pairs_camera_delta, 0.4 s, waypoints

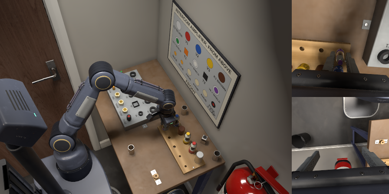R 89 433 929, 0 60 80, -41 -73 55, 110. L 93 143 1365, 0 60 80, -41 -73 54, 28. Camera 1224, 0 -60 -80

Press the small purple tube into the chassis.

R: position x=+0 y=+0 z=+0 | L: position x=+0 y=-2 z=-3 grip=-27
